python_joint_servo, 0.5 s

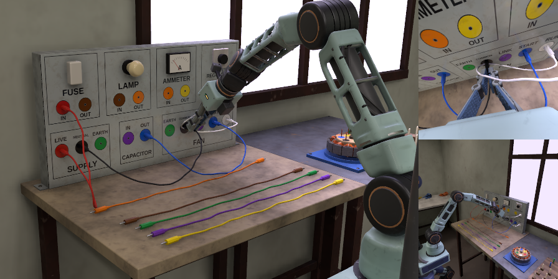R joints 4 31 -11 86 40 23 -42, 761 -107 112, 71 1 -70, 0 -100 -1, 5. Torso joints 220. Base. Camera -422 832 504, 73 -62 -28, -64 -77 2
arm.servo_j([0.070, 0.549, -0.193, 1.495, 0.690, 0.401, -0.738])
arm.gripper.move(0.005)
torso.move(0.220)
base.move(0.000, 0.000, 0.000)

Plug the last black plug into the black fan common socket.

arm.servo_j([0.064, 0.556, -0.201, 1.480, 0.685, 0.408, -0.727])
arm.gripper.move(0.018)
